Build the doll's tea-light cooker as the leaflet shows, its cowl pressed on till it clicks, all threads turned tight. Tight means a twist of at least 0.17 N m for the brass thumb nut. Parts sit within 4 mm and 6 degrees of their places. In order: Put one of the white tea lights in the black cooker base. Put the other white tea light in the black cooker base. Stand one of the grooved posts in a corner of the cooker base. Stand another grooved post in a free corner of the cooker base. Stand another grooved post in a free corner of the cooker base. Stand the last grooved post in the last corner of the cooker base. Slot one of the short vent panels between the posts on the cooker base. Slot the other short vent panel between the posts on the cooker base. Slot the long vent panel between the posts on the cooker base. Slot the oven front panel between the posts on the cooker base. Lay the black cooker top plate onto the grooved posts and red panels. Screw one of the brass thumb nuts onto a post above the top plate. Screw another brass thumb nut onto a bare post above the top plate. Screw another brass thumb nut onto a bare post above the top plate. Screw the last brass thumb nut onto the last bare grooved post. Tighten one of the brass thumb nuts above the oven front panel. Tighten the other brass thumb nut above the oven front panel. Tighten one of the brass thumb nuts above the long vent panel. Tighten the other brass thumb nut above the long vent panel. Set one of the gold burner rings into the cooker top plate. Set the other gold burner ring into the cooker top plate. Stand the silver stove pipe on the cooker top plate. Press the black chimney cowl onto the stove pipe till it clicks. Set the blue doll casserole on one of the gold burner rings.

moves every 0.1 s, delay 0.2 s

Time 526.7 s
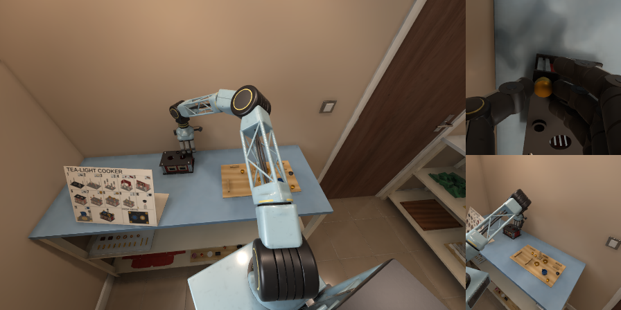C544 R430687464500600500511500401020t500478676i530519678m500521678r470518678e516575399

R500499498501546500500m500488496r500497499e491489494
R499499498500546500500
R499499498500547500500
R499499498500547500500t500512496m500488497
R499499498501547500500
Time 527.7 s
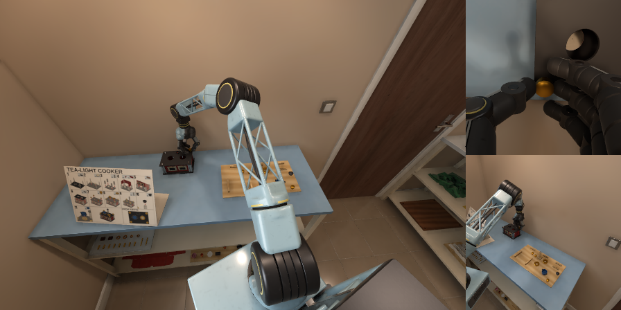C544 R430687464500600500400500500019t500480676i530513676m500521679r470512676e504565391

R498499500500548500500t500510496
R498499500500549500500
R498499500500549500500
R498499500501548500500e485495492
R498499500500548500500
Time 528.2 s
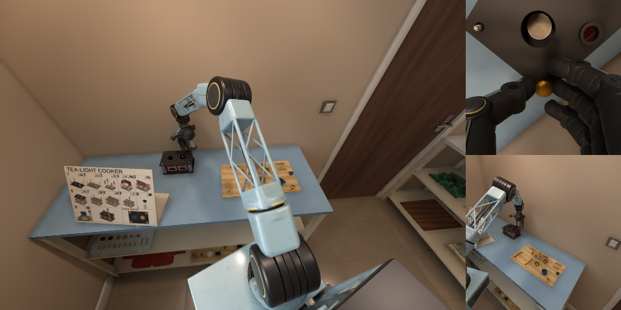C544 R430687464500600500436500576019t500479676i530514676m500521679r470513676e496561386

R498499501500549500500
R498499501500549500500
R499499501501542500500
R499499501501525500500
hold
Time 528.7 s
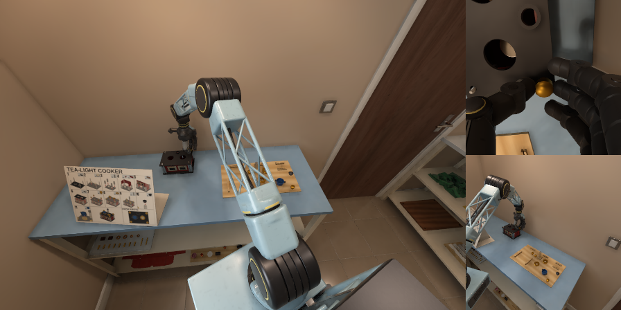C544 R430687464500600499509500600019t500479676i530514676m500521679r470513676e488559382

hold
R500500500500500500500
hold
hold
hold
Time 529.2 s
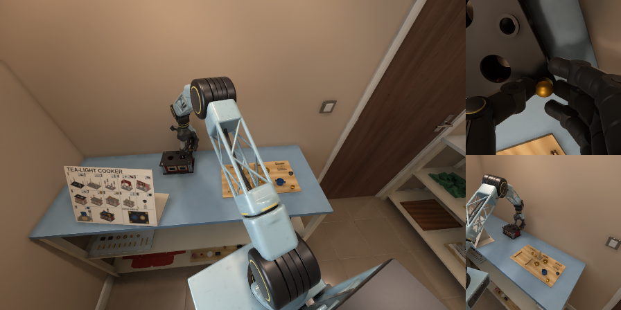C544 R430687463500600500539500592019t500479676i530514676m500521679r470513676e485558380

hold
R500500500
Rm500489496r500499499
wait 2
R500499501t500506498m500493498
R499498501t500501500m500499500r500501501
Rt500499500m500501500
R499498501i500501500r500502501
R499496501t500499500i500502500m500501500r500502500
